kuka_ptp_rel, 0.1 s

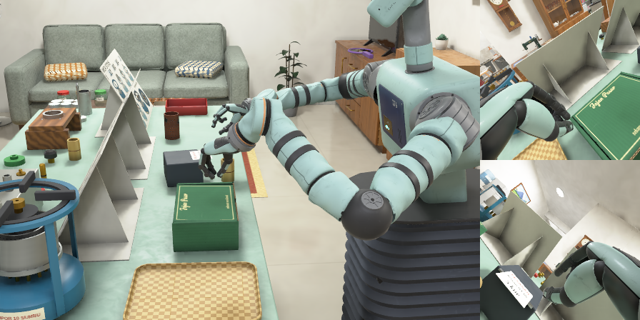R joints 1 74 -1 104 -27 12 91, 536 -392 926, 65 31 -70, 63 29 72, 12, tips 13 22 105, 12 56 105, 5 36 62. L joints 59 53 -27 112 83 -90 77, 559 135 987, 4 -32 -95, -98 19 -10, 2, tips 13 -32 104, 17 -45 104, 3 -46 105. Torso joints 198. Base. Camera 591 1327 1468, -7 -93 -35, -100 7 0

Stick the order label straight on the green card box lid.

L: GRIP(3.9)
